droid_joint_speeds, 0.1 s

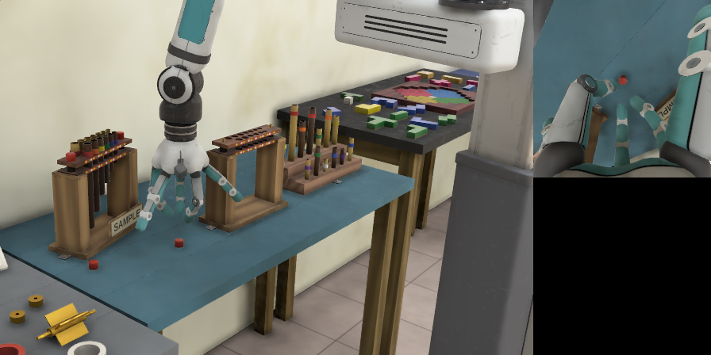R joints -38 70 94 -1 16 36, 449 303 687, 0 -1 -100, 100 5 0, 29, tips 0 -25 147, 113 -36 129, 13 17 146, -13 17 146, -113 -36 129. Torso joints 770. Base. Camera -609 1001 1223, 71 -61 -34, -64 -77 5

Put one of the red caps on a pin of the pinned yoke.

[0.00, 0.26, -0.22, 0.00, -0.04, 0.00, 0.83, 0.000, 0.020, 0.013, 0.030, -0.020, -0.030, 0.027, 0.027, 0.009, -0.027, 0.027, 0.009, -0.040, -0.020, -0.030, 0.000, 0.000, 0.000, 0.00]
